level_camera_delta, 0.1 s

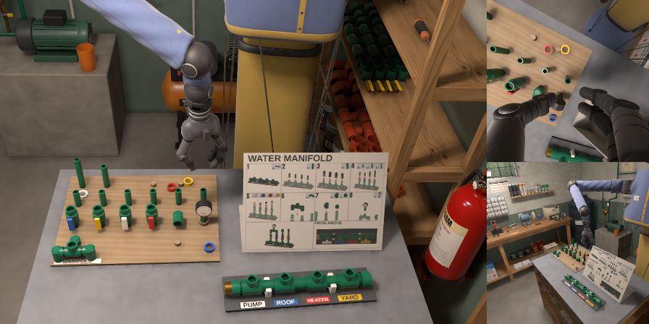R -68 1077 1162, 4 100 1, 91 -4 42, 38, tips 0 -31 176, 15 30 178, -15 30 178. Base. Camera 2092, 3 68 73, 100 -5 0

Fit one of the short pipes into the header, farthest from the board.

R497522503500500499501t500500500i500500500m500500500 B500500500
